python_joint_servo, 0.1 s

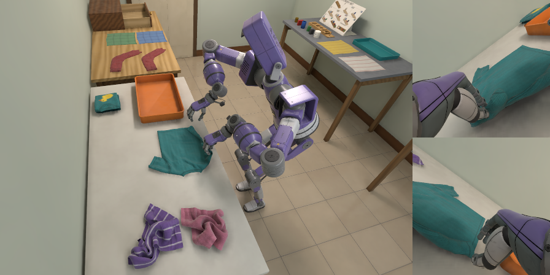R joints -47 133 62 139 31 -78 105, 469 -116 82, 17 0 -98, 98 0 17, 31, tips 15 24 124, 21 70 125, 4 70 125, -12 71 121. L joints 108 52 -95 139 26 -86 92, 463 118 68, 17 0 -99, -99 0 -17, 0, tips 17 -37 125, 22 -51 126, 5 -48 126, -12 -48 122. Torso joints 342. Base. Camera 763 932 1034, -23 -66 -71, -96 28 5
right.servo_j([-0.819, 2.320, 1.075, 2.420, 0.537, -1.364, 1.836])
right.gripper.move(0.031)
right.move_thumb(0.015, 0.024, 0.124)
right.move_index(0.021, 0.070, 0.125)
right.move_middle(0.004, 0.070, 0.125)
right.move_ring(-0.012, 0.071, 0.121)
left.servo_j([1.891, 0.899, -1.657, 2.420, 0.447, -1.503, 1.598])
left.gripper.move(0.000)
left.move_thumb(0.017, -0.037, 0.125)
left.move_index(0.022, -0.051, 0.126)
left.move_middle(0.005, -0.048, 0.126)
left.move_ring(-0.012, -0.048, 0.122)
torso.move(0.342)
base.move(0.000, 0.000, 0.000)

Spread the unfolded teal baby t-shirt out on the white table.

right.move_index(0.021, 0.071, 0.125)
right.move_ring(-0.012, 0.070, 0.121)
left.servo_j([1.934, 0.883, -1.623, 2.350, 0.564, -1.465, 1.545])
left.move_thumb(0.019, -0.075, 0.107)
left.move_index(0.018, -0.028, 0.115)
left.move_middle(0.005, -0.037, 0.120)
left.move_ring(-0.012, -0.047, 0.122)
